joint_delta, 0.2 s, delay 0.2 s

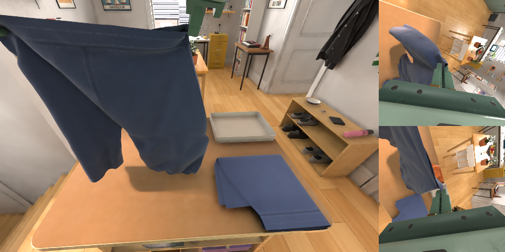R joints 146 19 -91 92 -115 102 -46, 511 -27 496, 65 11 -75, 76 -4 65, 2. L joints 122 58 -58 102 132 -131 -1, 511 328 498, 67 -6 -74, 74 2 67, 3. Torso joints 278. Base. Head -3 38. Camera 177 -4 525, 78 -3 -62, -4 -100 0

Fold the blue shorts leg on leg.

R500500500501500500500502 L500501501501500501499497 B500500500
